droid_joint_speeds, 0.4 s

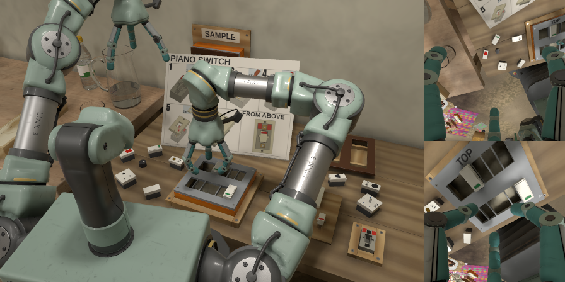R joints 115 23 -90 111 -102 111 39, 398 -55 119, 0 0 -100, -98 -22 0, 56, tips 0 -36 147, 31 18 147, -31 18 147. L joints 137 6 -132 31 -100 151 -134, 549 168 341, 0 0 -100, 0 -100 0, 142, tips 0 82 147, 71 -41 147, -71 -41 147. Torso joints 188. Base. Camera -273 -247 707, 78 21 -59, 23 -97 -4

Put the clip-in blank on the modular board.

[-0.07, -0.57, 0.09, -0.27, -0.02, -0.05, 0.53, 0.60, 0.000, 0.000, 0.000, 0.000, 0.000, 0.000, 0.000, 0.000, 0.000, 0.00, 0.00, 0.00, 0.00, 0.00, 0.00, 0.00, 0.00, 0.000, 0.000, 0.000, 0.000, 0.000, 0.000, 0.000, 0.000, 0.000, 0.000, 0.000, 0.000, 0.000]
